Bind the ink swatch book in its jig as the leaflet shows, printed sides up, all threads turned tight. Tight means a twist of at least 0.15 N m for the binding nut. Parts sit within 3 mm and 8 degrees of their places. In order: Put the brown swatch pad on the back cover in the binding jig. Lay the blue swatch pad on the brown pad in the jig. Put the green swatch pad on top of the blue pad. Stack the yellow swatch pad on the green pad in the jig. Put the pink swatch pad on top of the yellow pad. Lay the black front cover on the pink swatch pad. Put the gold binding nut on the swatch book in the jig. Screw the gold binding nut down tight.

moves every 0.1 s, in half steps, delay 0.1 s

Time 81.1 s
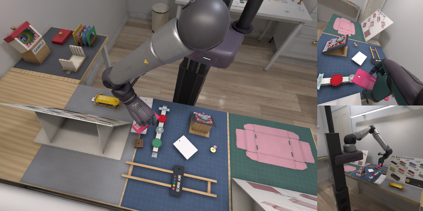C556 R495658341514599508569496428026t515518625i515575625m506545563r489542556l478542550e522546334

R412514619499554498500e381534542
R405520610499554498500
R399524604501554497500
R390528594501554497500
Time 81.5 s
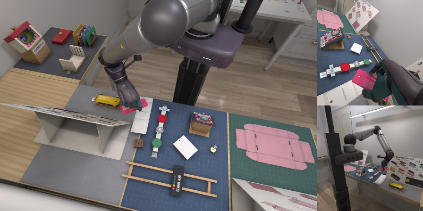C556 R479661363517599502540495409026t515518625i515575625m506545563r489542556l478542550e498552343

R383532586501552497500
R378536577501552497500e404552575
R375540568503552497500
R377542556503550497500
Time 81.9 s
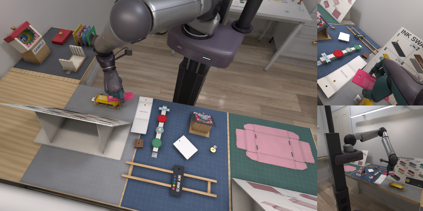C556 R459666376519598497511495401026t515518625i515575625m506545563r489542556l478542550e481560355

R384542546503548497500
R404540535503540497500
R430534523502528499500
R456524512
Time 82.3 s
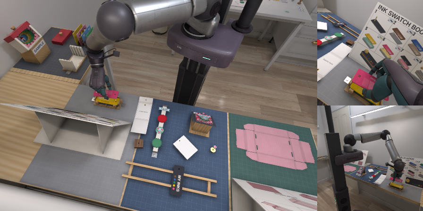C556 R441673384521598494485497401026t515518625i515575625m506545563r489542556l478542550e472567365

R478514505
hold
hold
hold
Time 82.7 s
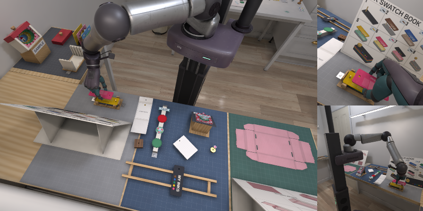C556 R437676384520598494481497402026t515518625i515575625m506545563r489542556l478542550e471568367

hold
hold
hold
R504498499
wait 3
R518510498
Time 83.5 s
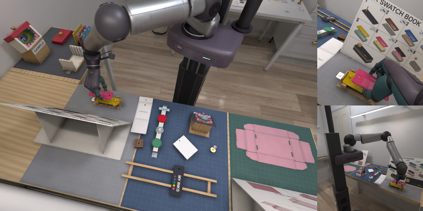C556 R437676384520598494481497402026t515518625i515575625m506545563r489542556l478542550e471568367

R534520495
R541524495502500499500
R534522495
R522518497
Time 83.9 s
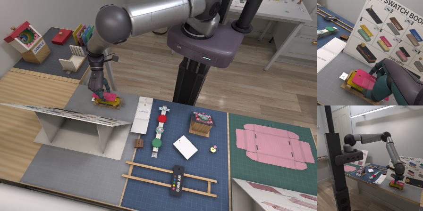C556 R442679383520598494482498402026t515518625i515575625m506545563r489542556l478542550e472569365

R513516500
R504512501
R503510501
R501508502
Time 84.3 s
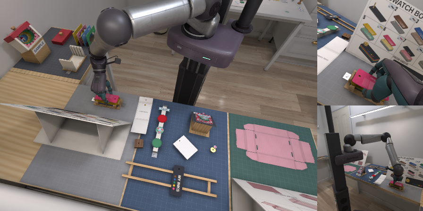C556 R443682383520598494481498402026t515518625i515575625m506545563r489542556l478542550e472571365

R503508501
hold
R503502501
hold
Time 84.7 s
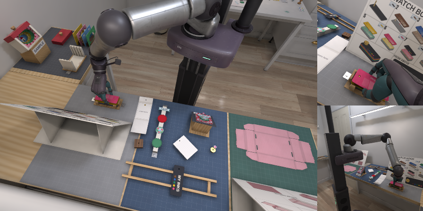C556 R443683383520598494481498402026t515518625i515575625m506545563r489542556l478542550e472572365

hold
R503504501
R503508501
R502512499
R502514499t501507499i501493499r500501500
R502512499t500502500i500498500r500501500
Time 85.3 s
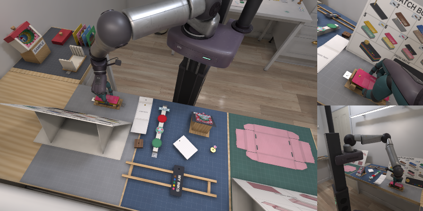C556 R443684383520598494481498402026t515518625i515575625m506545563r489542556l478542550e472573366

Rt500499500i500501500r500499500
Rt500497500i500503500r500499500
Rt500495500i500505500
Rt500495500i500505500m500499505r500499504l500498504
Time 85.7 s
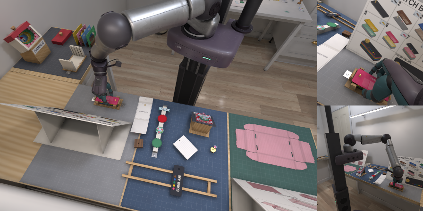C556 R443686383520598494481498402030t515516625i515577625m506545563r490542556l478542550e472574366

Rt500497500i500503500m500500506r500499503l500499503
Rm500500506r500499507l501498506
Rm500500506l501499502
Rm500499505l501498503
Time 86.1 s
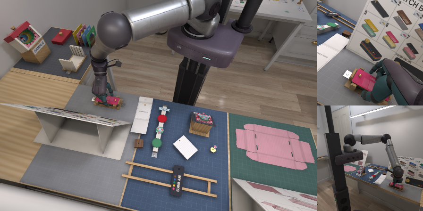C556 R443686383520598494481498402035t515512625i515581625m506545569r490541561l478540555e472574366

Rm500499504r500500502l501499503
Rr500500502
Rm500500501r500500502
Rr500500502
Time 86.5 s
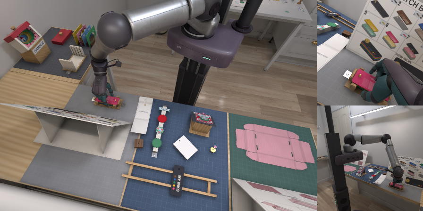C556 R443686383520598494481498402035t515512625i515581625m506543574r490540565l479538558e472574366

Rl500501501
R501490502
R501476502
R509460495497496505500e512476484
R522450484494490513500
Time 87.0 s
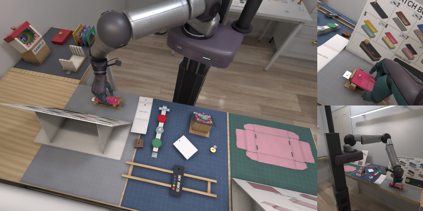C556 R443683383519598494482498402035t515512625i515581625m506544574r490540566l479539559e472572365

R542446468490482522500
R560446451487478531500
R577450438484476537500
R585456431481474540500
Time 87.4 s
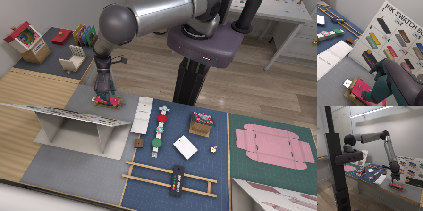C556 R449675377508599490492491401035t515512625i515581625m506544574r490540566l479539559e476566360

R587460426479474540500e555458449
R591464423479472540500e557466450
R594468419479472540500e561472449
R597470416479470540500e566480449
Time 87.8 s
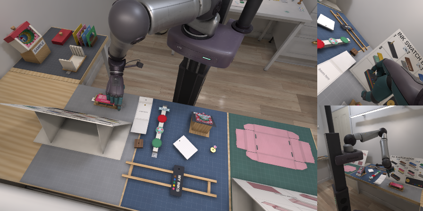C556 R464668362485596477513479403035t515512625i515581625m506544574r490540566l479539559e488557350

R598474412479468538500
R598480407478464536500
R598488401481462533500
R599496397482458529500
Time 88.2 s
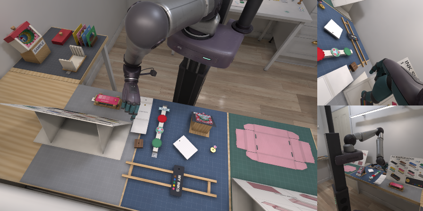C556 R480664346471588462536473411035t515512625i515581625m506544574r490540566l479539559e499555342

R598504393487454525500e590502452
R597512391492450520500e595500455
R595518390495446516500e600500457
R592524388499446515500
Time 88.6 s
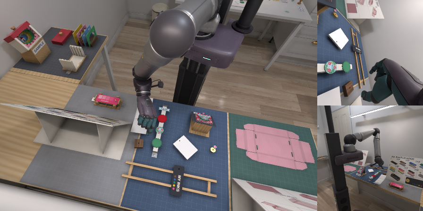C556 R496666328472582449562475426035t515512625i515581625m506544574r490540566l479539559e514554334

R590528389500444515500
R590530389504444511500
R591530391506444511500
R594530392508444512500
